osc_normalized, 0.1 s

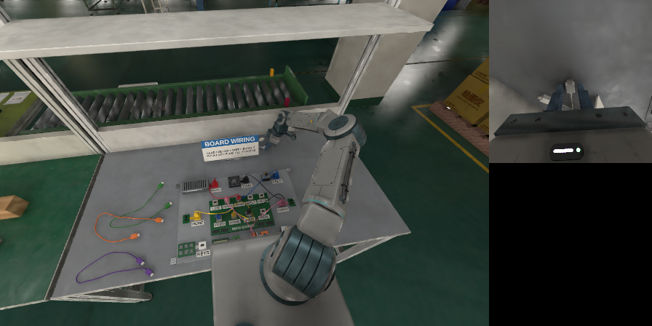R 689 -101 20, 13 32 -94, -93 38 0, 27. Base. Camera -2 138 802, 60 -10 -79, -16 -99 0

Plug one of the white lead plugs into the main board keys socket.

[0.003, 0.000, -0.002, 0.000, 0.000, 0.000, 0.50, 0.000, 0.000, 0.000]
